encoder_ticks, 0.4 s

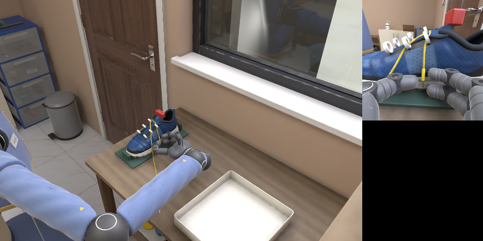R joints 87 59 -94 93 -32 71 142, 738 -211 45, -32 93 -17, 95 32 0, 15, tips 0 -19 158, 15 18 160, -15 18 160. Torso joints 398. Base. Camera 374 -1256 961, 33 74 -59, 91 -42 -2
3041,2723,974,3106,1679,2858,3661,15,0,-19,158,15,18,160,-15,18,160,398,0,0,2048

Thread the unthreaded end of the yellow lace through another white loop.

3039,2723,977,3108,1679,2855,3662,15,0,-19,159,15,18,160,-15,19,160,398,0,0,2048
